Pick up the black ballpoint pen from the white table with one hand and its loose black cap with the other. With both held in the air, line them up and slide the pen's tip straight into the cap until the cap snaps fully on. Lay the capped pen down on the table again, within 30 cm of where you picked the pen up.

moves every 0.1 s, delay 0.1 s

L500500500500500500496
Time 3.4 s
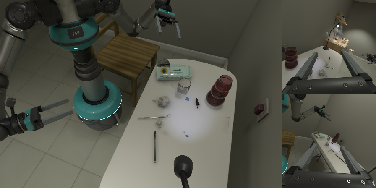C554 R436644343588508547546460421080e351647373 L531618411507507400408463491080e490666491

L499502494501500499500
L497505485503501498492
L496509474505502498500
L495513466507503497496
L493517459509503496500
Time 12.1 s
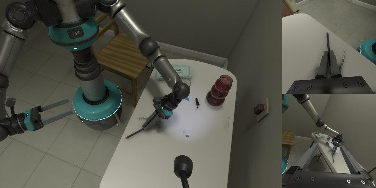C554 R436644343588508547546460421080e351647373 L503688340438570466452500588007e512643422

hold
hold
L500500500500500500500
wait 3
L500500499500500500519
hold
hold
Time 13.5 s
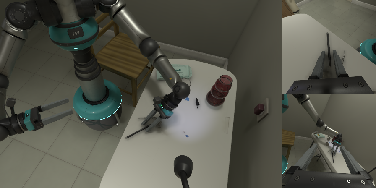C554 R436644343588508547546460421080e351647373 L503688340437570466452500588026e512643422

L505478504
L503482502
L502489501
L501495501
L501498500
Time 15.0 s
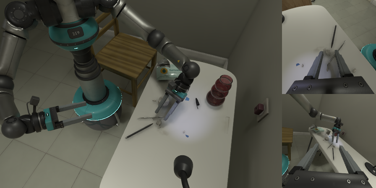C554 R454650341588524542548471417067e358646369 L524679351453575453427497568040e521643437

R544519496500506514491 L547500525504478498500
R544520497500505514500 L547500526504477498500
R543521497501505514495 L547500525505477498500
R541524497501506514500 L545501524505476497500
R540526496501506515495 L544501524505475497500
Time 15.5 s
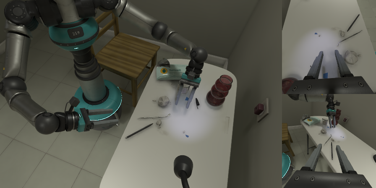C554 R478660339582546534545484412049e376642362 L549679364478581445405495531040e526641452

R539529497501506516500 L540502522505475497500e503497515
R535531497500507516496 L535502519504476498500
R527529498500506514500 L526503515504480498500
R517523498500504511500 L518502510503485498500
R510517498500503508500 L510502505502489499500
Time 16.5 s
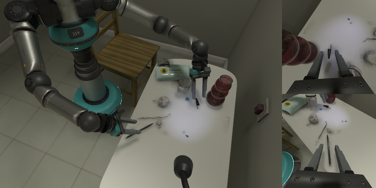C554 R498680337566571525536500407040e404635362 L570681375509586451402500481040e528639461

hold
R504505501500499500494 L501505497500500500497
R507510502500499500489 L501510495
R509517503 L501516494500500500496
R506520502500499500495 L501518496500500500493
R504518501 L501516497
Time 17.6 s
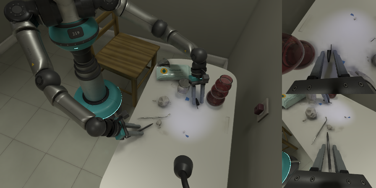C554 R501690338566571526538500407024e412636366 L570690373509586450402499481030e526642458

R500502500500500500475 L500502500501500499470
L500501500
L501501500500500500500
R501501499 L502500500
R501497500 L500496500500501499500
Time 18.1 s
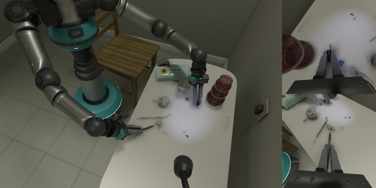C554 R501690338566570527538500407007e412636366 L570690373509586451402500481012e526642458

R500490500498499500500 L497490499500503498500
R499480501496496498500 L492482499499505498500
R499473501495494497500 L485476498498508497500
R498469503493491496500e488491491 L474473497498512496500e501497513
R497468504491489495500e487490490 L464473496498515495500
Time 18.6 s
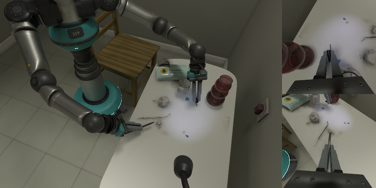C554 R501681339566570526543493410007e408635364 L566681372508585448401504490011e527640461

R496471506490488494500 L457475496498516495500
R497474507490488494500 L453478496497516495500
R498476507489487494500 L451481496497517494500
R498480507489487494500 L452484496497517494500
R498483508490487494500 L453486495497517494500
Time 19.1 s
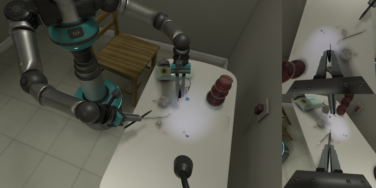C554 R500667342567569528560471426007e402632360 L542669371502582442403516519011e528638469

R499485509490487494500 L455488496497517494500
R500488509489487494500 L459490497497517494500
R501491509489488495500 L463492497497517495500
R501493508491490495500 L471494498498514496500e498504497
R501495507494492496500 L480496498499510497500e499503497
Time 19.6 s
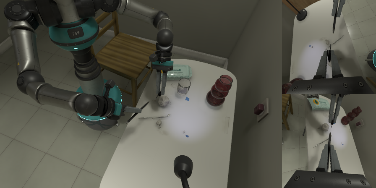C554 R499660347567568530571452448007e400631359 L521663370493579439415528545011e528637471

R501497505496495498500 L487497499499506498500e499503498
R502498505498497499500 L491498499499503499500e500501498
R502499504 L494499500
R501499502 L496499500
R500500501
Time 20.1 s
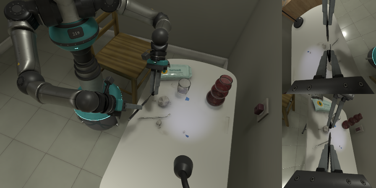C554 R500659349567567531573448456007e400631359 L515662369490578438420531551011e527638470

R500500501
hold
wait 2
R501501504499501501500
R503503508498502501500
R506503511498501501500
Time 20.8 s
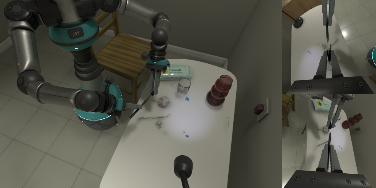C554 R500659350567568531573448456007e400631359 L514662369490578438420531551011e527638470

R509502512499500501500 L500500499501501499500
R510501512499499501500
R509502512499499501500 L500500500
R509502511499499501500 L500500501500501500500
R508501510499499501500 L500500500501502499500
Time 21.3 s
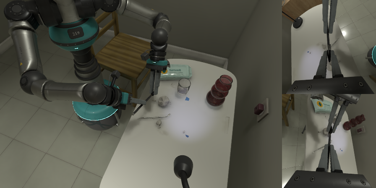C554 R505660356566570529574448457007e403632360 L514662369490578439421531552011e528638469

R506500508499498501500
R505501508499499501500
R504501508502503503500 L500500500498497496500
R502501508505507505500 L498499499495495494500
R501501507510506505500 L496499498491496494500
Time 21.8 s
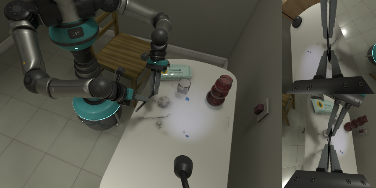C554 R507661359564572527575450457007e406631361 L515662370493579440422533552011e528638469

R501502503512503504500 L497500498489498495500
R503502502511497505500 L498499498489502495500
R504500502508494506500 L498499498492504494500
R503499503503497505500 L498499499497502495500
R501499504499501502500 L497499498500500497500
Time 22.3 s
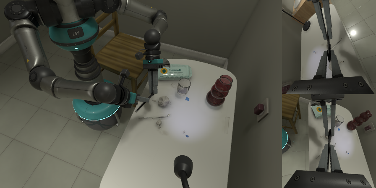C554 R508661360555574539580468449007e413626363 L515662370504569428426550544011e526639477

R501499503499502500500 L497499498
L498499498500500500500
hold
hold
R501499501499498501500 L499499499500501500500
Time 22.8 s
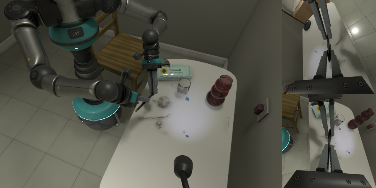C554 R507661360555575536579468448007e413627362 L515662370506570429426551544011e526639475

R500499499498497502500 L500499500501502499500
R502500501498498502500 L500500500501502499500
R503501504499499500500 L500500500501502500500
R504502505500499495500 L500500500501502505500
R503503505501499489500e485514497 L499500499501501510500
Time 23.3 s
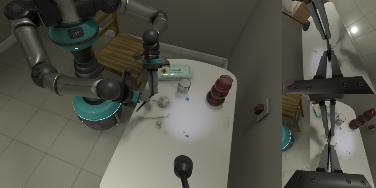C554 R508661360552577536581468451007e415625363 L515662370505571430428551547011e526638475

R501502504498502488500 L498499499502498511500
R500500505495505490500 L497498498504496509500
R501499505492503493500 L498499498507497507500
R502499504490499496500 L499499498509500505500
R502499503495497497500 L499499498504502504500
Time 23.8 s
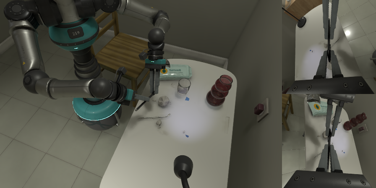C554 R508661360566570527572451451007e404632361 L515662370496577436420536548011e528637472

R501500502501496498500 L498498498499503503500
hold
R502500503501498499500
hold
hold
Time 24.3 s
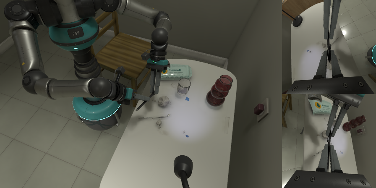C554 R508661360567569527572447455007e404632361 L515662370491579440420531552011e528637470

R502500505 L497499497498501501500
R504500507501499500500 L496499497
R505500509502498499500 L495499496498501502500
R506500511 L493498495
R506500513502498498500 L492498493497501502500
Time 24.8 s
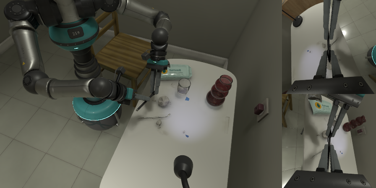C554 R508661360567569527573448455007e404632361 L515662370491579439420531552011e528637470

R507499515502497498500 L491497493
hold
hold
R508500515 L492497492496502503500
hold
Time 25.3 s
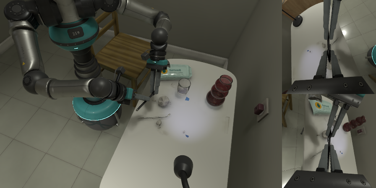C554 R508661360567569527573447456007e404632361 L515662370492579439420531552011e528637470

hold
R505499511502498499500 L494498495498501501500
R503499507502499499500 L496499497499501501500
R502500503501499499500 L498500499499500501500
R501500500500500499500 L500501500500500500500
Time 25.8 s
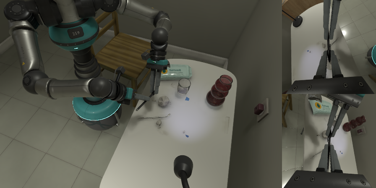C554 R508661360567569527573448455007e404632361 L515662370491579439420531552011e528637470

R500499499 L501501501
hold
R499500498 L501502501501499500500
hold
R499499498
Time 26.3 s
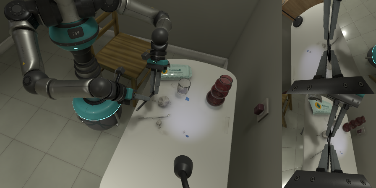C554 R508661360567569527572447456007e404632361 L515662370491579439420531552011e528637470

hold
L501501501501500500519
R500499499
R501499500 L500499501500500500528
L500491505
R500501501 L501482511500500500519
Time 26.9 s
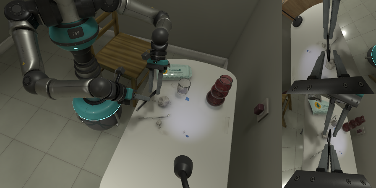C554 R508661360567569527572447455007e404632361 L515662370491579439420531552033e528637470

L502472517
R500501499 L502465520500500500509e506478514
R501501497502503501500 L502463519
R501502493504506501500 L501466516
R502505489506509501500 L501474511
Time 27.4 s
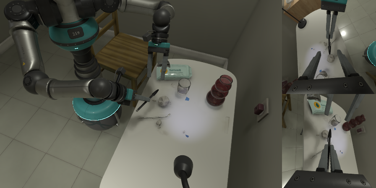C554 R509661360567569526571448452007e404632361 L517646380491579439420531552056e531627477

R503508485508512502500 L501482507
R504508484509514502500 L501491503
R504509482509515502500
R504510482509515502500 L500500500
R504510482509515502500
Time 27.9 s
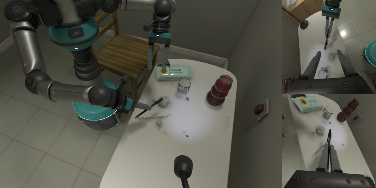C554 R510665351571568520559460430007e405634362 L517639382491579439420531552056e532622478

R504510483509515502500
R504511483509515502500
R503512484510515502500
R503513484510515502500
R503514485509515502500
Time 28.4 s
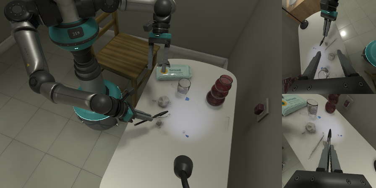C554 R512672341573567512535478409007e408636364 L517639382491579439420531552056e532622478

R503515486509515502500
R502516487509515502500e505500502
R502516489510515502500
R502516491508513502500
R501518492506510502500
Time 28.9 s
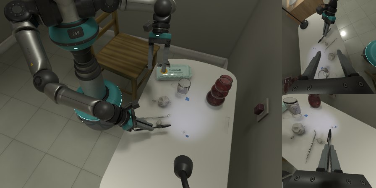C554 R513680336573568504512493401007e410636365 L517639382491579439420531552056e532622478

R500519493504506501500
R501519496
R501515498
R501510499
R500506499
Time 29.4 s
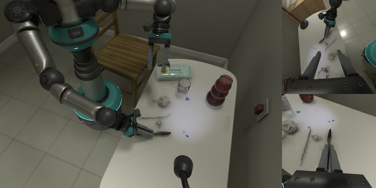C554 R514689333572569502505498400007e414638368 L517639382491579439420531552056e532622478

R500503500
hold
hold
R499502500500500501517
hold
R500500500500500500500
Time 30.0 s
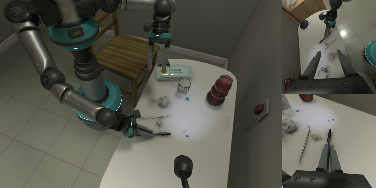C554 R513690333572569502505498400012e415638369 L517639382491579439420531552056e532622478

hold
R499498501
R495495500
R490489499
R485483499
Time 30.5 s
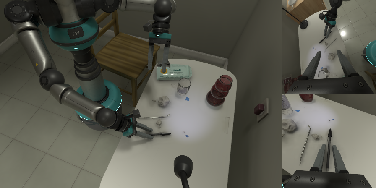C554 R513689333572569502505498400024e413639368 L517639382491579439420531552056e532622478

R481476499500500500516
R478471500
R479469500500500500528
R482471500e478491489
R487477499e485490491
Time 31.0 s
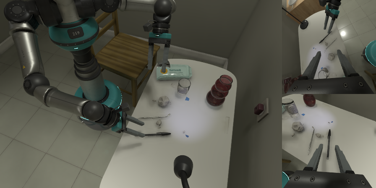C554 R503676333572569501504498400046e399638362 L517639382491579439420531552056e532622478

R492484500
R496491500
R498495500
hold
hold
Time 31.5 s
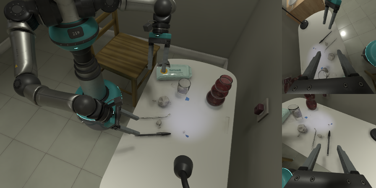C554 R498668333572569502504498400056e394635359 L517639382491579439420531552056e532622478

hold
hold
hold
hold
hold
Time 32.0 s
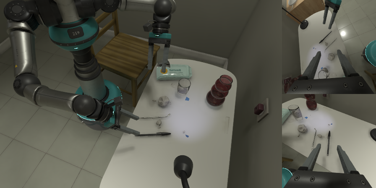C554 R498668333572569502504498400056e395635359 L517639382491579439420531552056e532622478

hold
hold
hold
hold
hold
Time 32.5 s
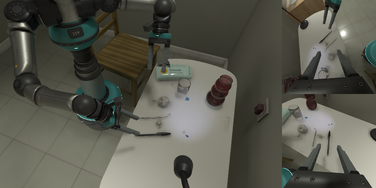C554 R498668333572569502504498400056e395635359 L517639382491579439420531552056e532622478

done
